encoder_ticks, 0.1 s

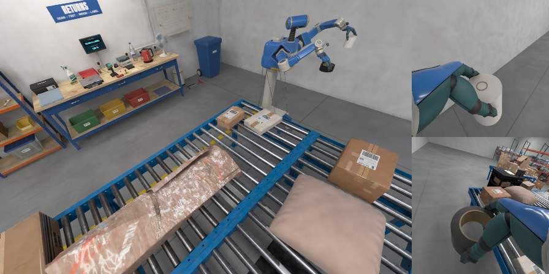R joints 61 74 -27 122 63 -99 102, 556 -245 1249, 29 31 -90, 74 -68 0, 96, tips 15 -14 121, 21 111 120, 4 107 125. L joints 41 105 -9 119 -108 88 -72, 517 418 1325, 51 -15 -85, -40 -91 -9, 88, tips 16 0 125, 21 -108 123, 4 -98 126. Torso joints 675. Base. Camera 1032 -2133 2012, -58 43 -69, 67 73 -10
2739,2895,1737,3438,2768,922,3207,96,15,-14,121,21,111,120,4,107,125,2513,3247,1941,3401,817,3053,1227,88,16,0,125,21,-108,123,4,-98,126,675,0,0,2048

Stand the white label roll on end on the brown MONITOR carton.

2739,2896,1739,3439,2770,923,3207,94,15,0,124,20,97,124,4,95,126,2508,3254,1944,3401,822,3047,1229,73,19,-39,122,21,-93,127,6,-84,126,675,0,0,2048
